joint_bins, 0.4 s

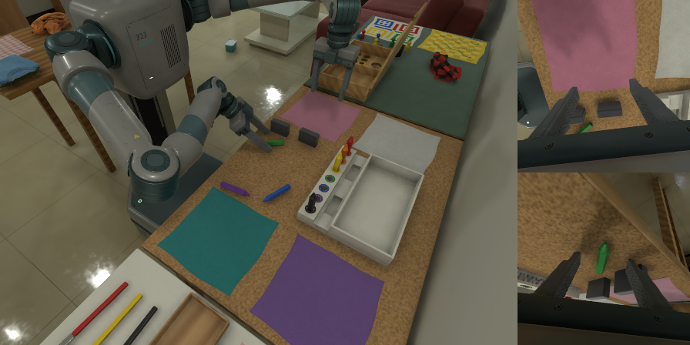R joints 77 21 -97 133 -146 82 79, 502 61 24, 51 39 -77, -61 79 -1, 80. L joints 99 45 -91 100 -83 94 -34, 616 261 149, 0 0 -100, 100 1 0, 89. Torso joints 574. Base. Camera 891 -577 711, -36 55 -76, 83 55 0

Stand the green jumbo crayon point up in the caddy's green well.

128 128 128 127 128 128 127 127 128 128 128 128 128 128 128 177 128 128 128 128
